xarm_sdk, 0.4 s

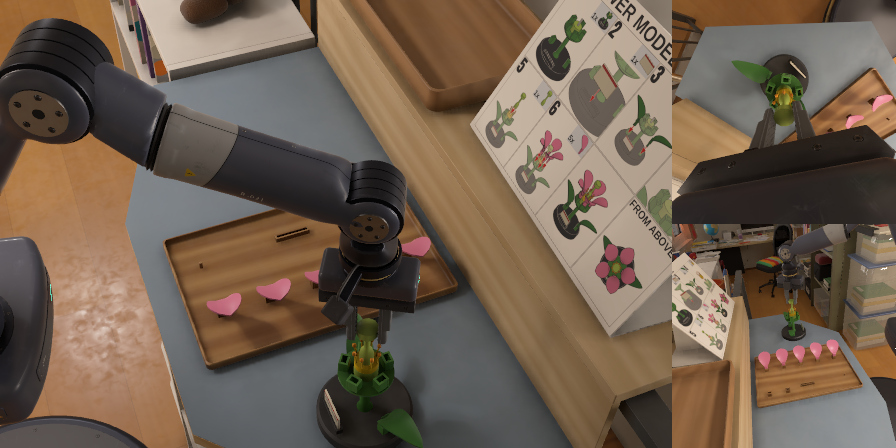R 598 -141 193, 0 0 -100, -95 31 0, 27. Base. Camera 459 -800 1098, 10 68 -73, 99 -15 0
arm.set_servo_cartesian([598.4, -141.5, 192.7, -179.9, 0.1, -108.2])
arm.set_gripper_position(208)
base.move(0.0, 0.0, 0.0)

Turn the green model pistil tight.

arm.set_servo_cartesian([598.1, -139.6, 192.9, -180.2, 0.3, -147.1])
arm.set_gripper_position(184)
base.move(0.1, 0.1, 0.0)
